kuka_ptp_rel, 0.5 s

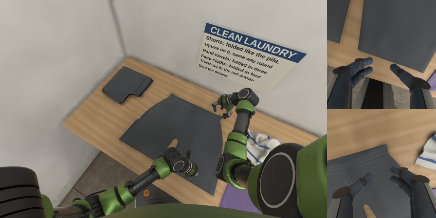R joints 29 9 88 38 -86 107, 519 -383 931, 0 0 -100, -70 -71 0, 37, tips 0 -28 146, 12 27 147, -12 27 147. L joints -62 -10 104 30 -68 127, 209 -124 902, 1 1 -100, -34 -94 -1, 38, tips 0 28 146, 12 -27 146, -12 -27 146. Torso joints 771. Base. Head -5 60. Camera 99 -7 1760, 50 -4 -87, -9 -100 0

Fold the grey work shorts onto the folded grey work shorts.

R: PTP_REL {A1 0.93, A2 6.07, A3 -15.94, A4 1.49, A5 5.28, A6 -9.32}
L: PTP_REL {A1 -10.89, A2 10.30, A3 -15.79, A4 -1.00, A5 7.36, A6 1.76}
L: GRIP(38.0)
